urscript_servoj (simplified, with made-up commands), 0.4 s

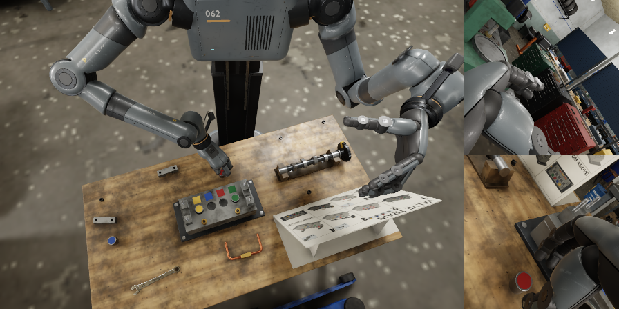R joints 31 62 -78 122 -163 38 -136, 315 -72 879, 0 -1 -100, 69 73 0, 46, tips 17 16 124, 26 78 125, 6 78 124, -13 40 66. L joints 14 27 21 135 75 -70 79, 524 193 1410, 14 -99 -4, -99 -14 8, 96, tips 17 13 122, 29 -106 123, 6 -107 125, -18 -107 121. Torso joints 829. Base. Camera 720 -25 1819, -43 0 -90, 1 100 0
right: servoj([0.5487, 1.0828, -1.3670, 2.1231, -2.8448, 0.6576, -2.3714])
right: rq_move(133)
right: set_thumb([0.017, 0.016, 0.124])
right: set_index([0.026, 0.078, 0.125])
right: set_middle([0.006, 0.078, 0.124])
right: set_ring([-0.013, 0.040, 0.066])
left: servoj([0.2493, 0.4761, 0.3664, 2.3633, 1.3050, -1.2163, 1.3742])
left: rq_move(0)
left: set_thumb([0.017, 0.013, 0.122])
left: set_index([0.029, -0.106, 0.123])
left: set_middle([0.006, -0.107, 0.125])
left: set_ring([-0.018, -0.107, 0.121])
set_torso([0.829])
set_base([0.000, 0.000, 0.0000])

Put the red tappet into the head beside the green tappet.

right: servoj([0.5510, 1.0712, -1.3726, 2.1028, -2.8465, 0.6465, -2.3744])
right: set_middle([0.006, 0.079, 0.124])
left: servoj([0.2506, 0.4766, 0.3651, 2.3641, 1.3034, -1.2160, 1.3764])
set_base([0.000, 0.000, -0.0001])
